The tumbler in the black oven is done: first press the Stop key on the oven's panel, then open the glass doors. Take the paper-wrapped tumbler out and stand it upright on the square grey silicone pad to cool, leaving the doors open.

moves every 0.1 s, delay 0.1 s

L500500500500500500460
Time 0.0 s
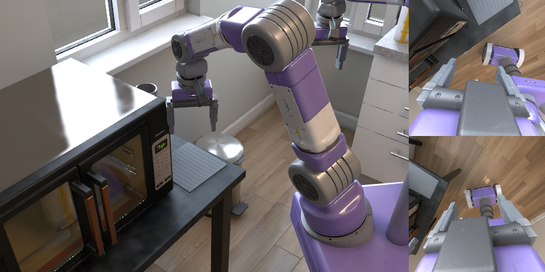C537 R582655540500600500599500511094e631589483 L491668484500600500599500511094e529578427

L498507501502499501460
L495518502505497502460
L492530502509495504500
L489539503512494506500
L488542504514493507460
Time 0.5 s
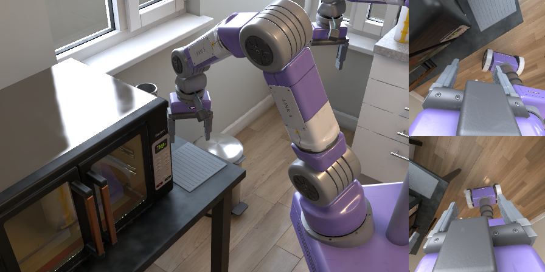C537 R582655540500600500599500511094e631589483 L488677485495599510599503516073e528578428

L487542505515493507460
L486542505514493508460
L487541504514493508463
L488539503514492508500
L487539501513492509500
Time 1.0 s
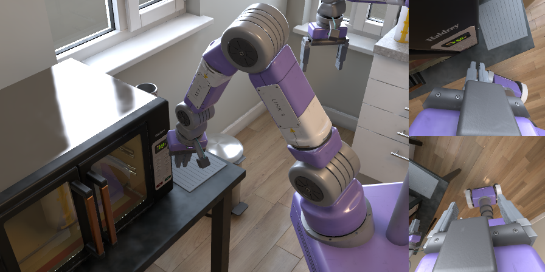C537 R582655540500600500599500511094e631589483 L481700487480592533595510531001e520583435

L488538502513492509500e469527524
L488536502513492509500e468533526
L488532503512493509500
L486528502511493508500
L486521504509494507500
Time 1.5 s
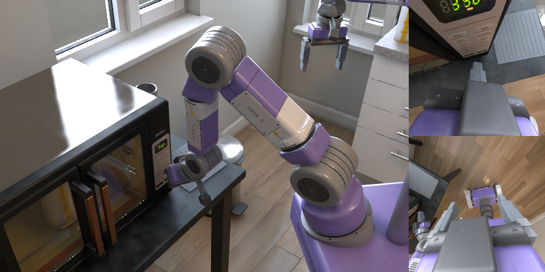C537 R582655540500600500599500511094e631589483 L474720488460578549587515547000e504598447

L488514505507495506500
L492508503504497504500
L497503501
hold
hold
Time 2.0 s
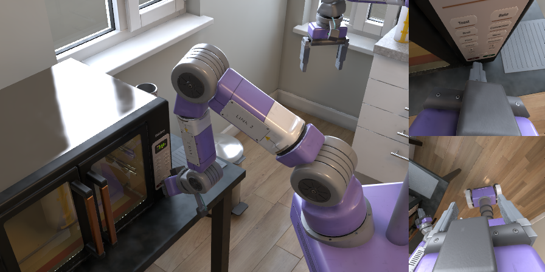C537 R582655540500600500599500511094e631589483 L470725490452570553583517554000e496609452

hold
L499500501
L498499503
L496499504
L495500504
L496500504
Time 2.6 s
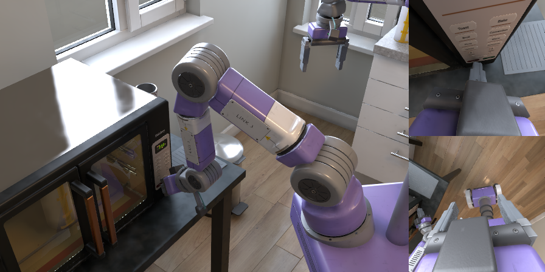C537 R582655540500600500599500511094e631589483 L469725491452570553583517554000e496609452

L500500500
hold
hold
hold
hold
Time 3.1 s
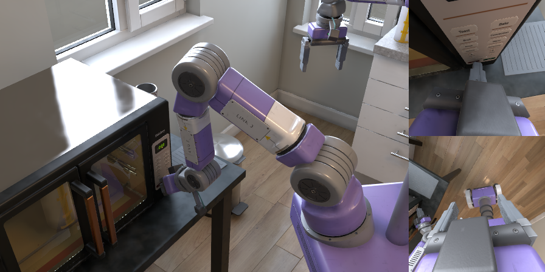C537 R582655540500600500599500511094e631589483 L469725491452570552583517554000e497609452

hold
L506499496
L511498491
L511495488
L508493489
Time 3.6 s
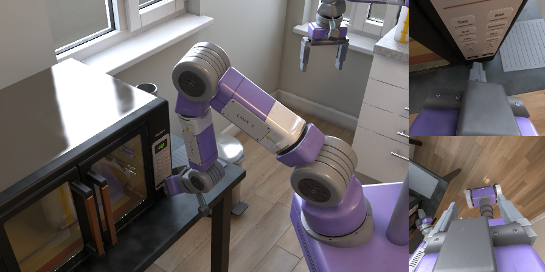C537 R582655540500600500599500511094e631589483 L472724488452570553583517554000e497609452

L505496493
hold
hold
L500500501
L500500499500499500532
L499500491497498497500
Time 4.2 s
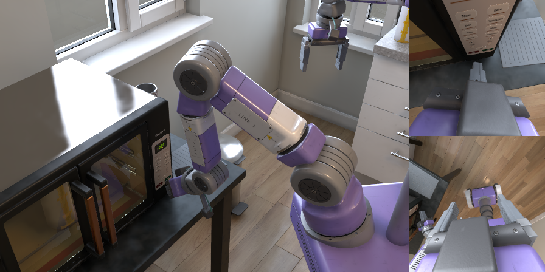C537 R582655540500600500599500511094e631589483 L473722486452570552583517554000e497607450

L498501482493497494500
L493500475489496492500
L488499470486494491500
L485497470485494490500
L483495471485494490500
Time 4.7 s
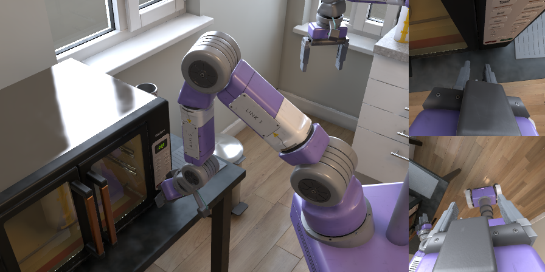C537 R582655540500600500599500511094e631589483 L469722474458584535580516557032e501600446

L482489471485494489500
L484482472486495488500
L488470473488495488500
L492460473490494489500
L495454475493494490500
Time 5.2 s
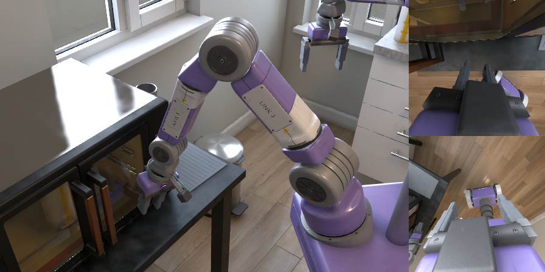C537 R582655540500600500599500511094e631589483 L461711459474596509577515561032e510591441

L497452476496495492500
L496452477498495494500
L495452477500494496500
L493452477501493497500
L490453477501493497500
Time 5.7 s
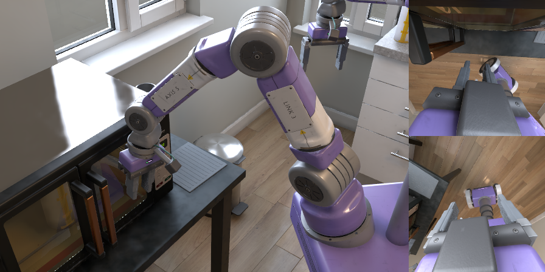C537 R582655540500600500599500511094e631589483 L458685446485599503572509569032e522581428

L482456479502493498500
L474462484503493499500
L469477493504494499500
L468493501504496499500
L476510504503498499500
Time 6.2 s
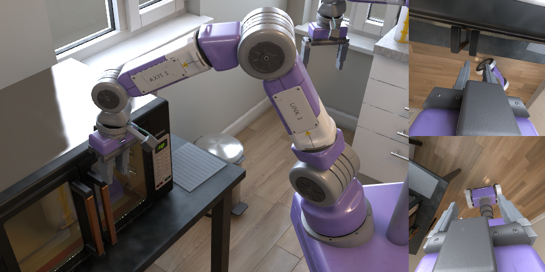C537 R582655540500600500599500511094e631589483 L448666438487599506563503577032e524580425

L487521504
L494523502
L497520502500500500500
L499512501
hold
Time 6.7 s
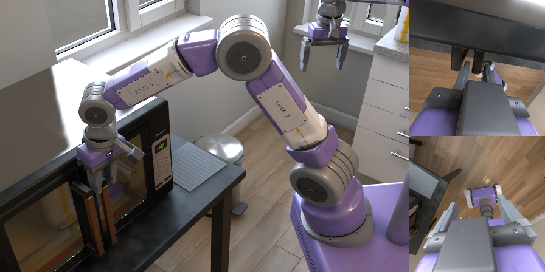C537 R582655540500600500599500511094e631589483 L440675440489599508562500578032e515586432

L501500500
L501500500500500500468
hold
hold
hold
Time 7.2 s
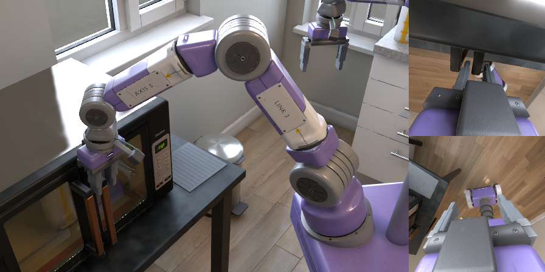C537 R582655540500600500599500511094e631589483 L440676440489599508562500578031e515586433

hold
L500500502
hold
hold
L505500501500497500500
L510500499500494500500
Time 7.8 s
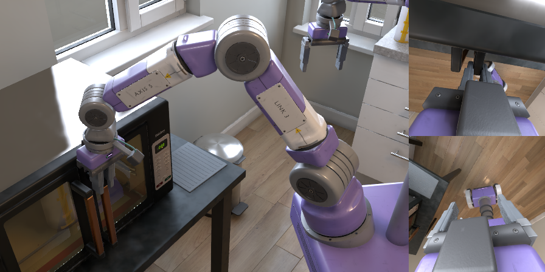C537 R582655540500600500599500511094e631589483 L440676440489599508562500578019e515586433

L516500498501490500500
L523500496501487500500
L529500496500483500500
L533500497500481500500
L534500499501480500500
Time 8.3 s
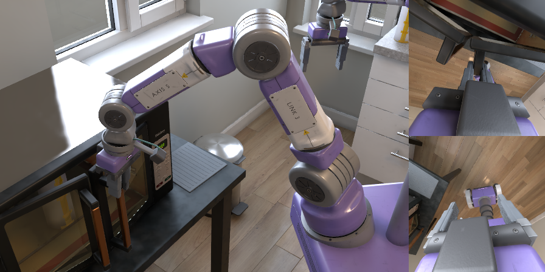C537 R582655540500600500599500511094e631589483 L449676437487599506546501589019e522581427

L534500502501481500500
L534500504500481500500
L534500507501481499500
L533500509501481499500
L533500511501481499500
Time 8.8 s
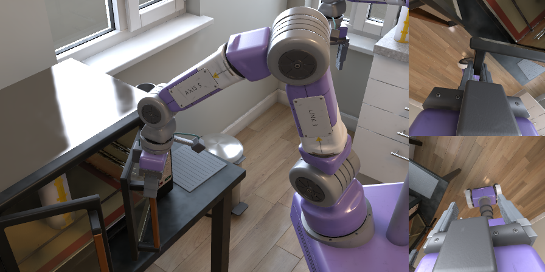C537 R582655540500600500599500511094e631589483 L470676436485599501507500600019e535577415

L532500514500481499500
L531500516500481499500
L529500518501481499500
L528500519501481499500
L527500522501481499500
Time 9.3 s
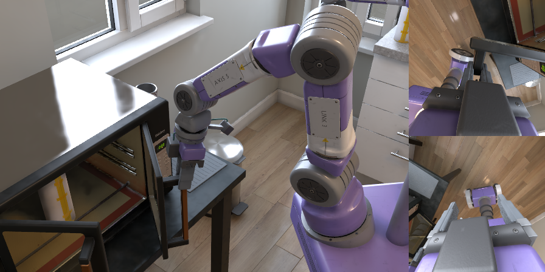C537 R582655540500600500599500511094e631589483 L487676443486599495471500596019e545575411

L525500523501482499500
L523500525501482499500
L522500527501481499500
L520500529501481499500
L518500529501482499500
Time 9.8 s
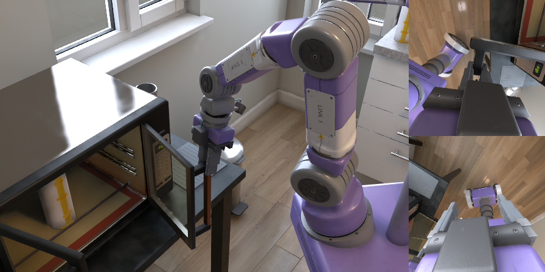C537 R582655540500600500599500511094e631589483 L501676455488599491438500579019e547574414

L514500527501484499500
L511500523501487499500
L507500518501491499500
L505500513501494499540
L502500507501497499540
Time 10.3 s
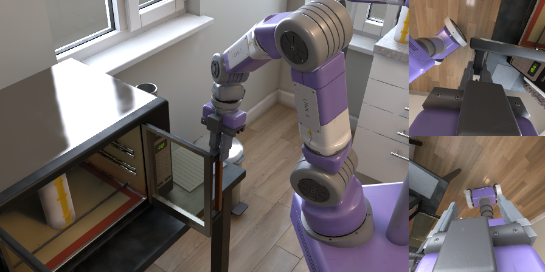C537 R582655540500600500599500511094e631589483 L507676467491599488420500560019e542574420

L501500503501500499540
L500500501501501499540
L500500500501501499530
hold
L500500500500500500500
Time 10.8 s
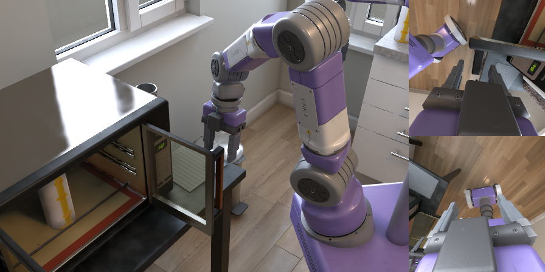C537 R582655540500600500599500511094e631589483 L507676468492599489420500559058e541574421

hold
hold
hold
L498487503502503502534
L494474507504507505500
L489463509506511507500
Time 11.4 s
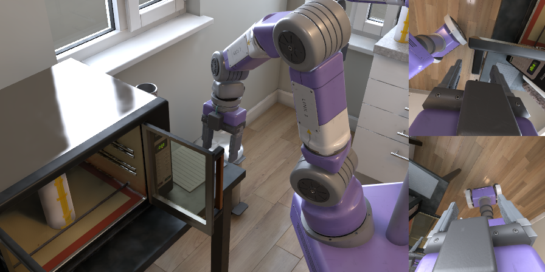C537 R582655540500600500599500511094e631589483 L507674469490599490421498561074e542574420

L484459508507513508500
L477463504507514510500
L472471499506514510500
L466481493505514510500
L462490487504514511500
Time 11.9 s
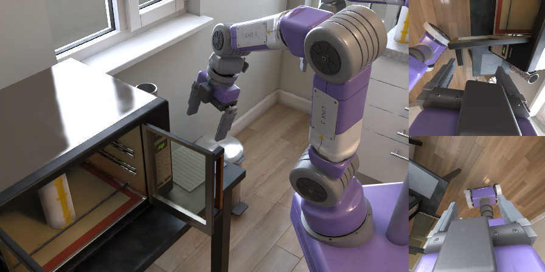C537 R582655540500600500599500511094e631589483 L497655472474596506439479576094e552574410

L460500482503514512500
L460507479503514513500
L461513478502513513500
L462517479501513513500
L464521480501512514500
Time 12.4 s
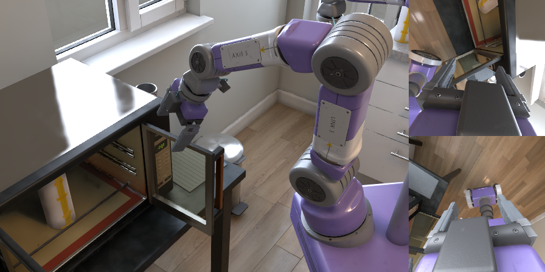C537 R582655540500600500599500511094e631589483 L476655462457588521467463587094e553575404

L466524480501511515500
L466525481500511515500
L467526482499510516500
L468527484498509516500
L470527486498509516500
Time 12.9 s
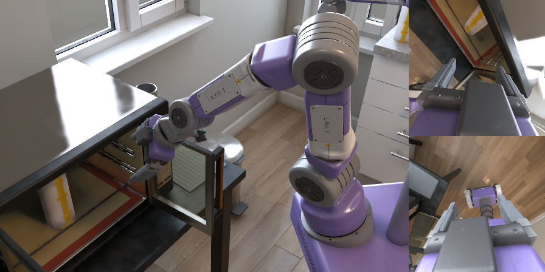C537 R582655540500600500599500511094e631589483 L458666453442575532495458590094e543576408

L471527490497509516500
L471527494497508516500
L471526498496507516500
L472525501495505517500
L473523503495504518500
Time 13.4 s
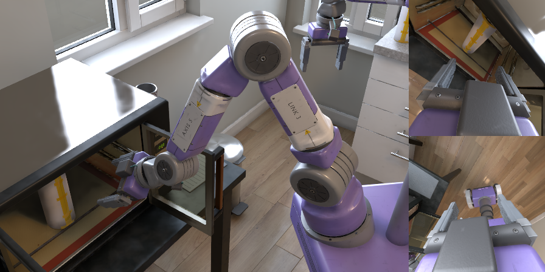C537 R582655540500600500599500511094e631589483 L440682448427556540524466591094e518583428

L475522505494504518500
L477520507494503517500
L479519509495503517500
L480517509496504517500
L482514509496504517500
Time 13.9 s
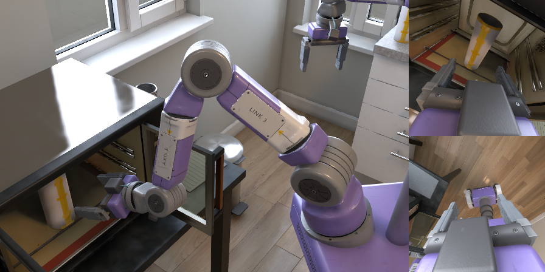C537 R582655540500600500599500511094e631589483 L428692450416536541538484591094e498604444

L486510508497503514500
L491506505498501509500
L496503503499501504500
hold
hold
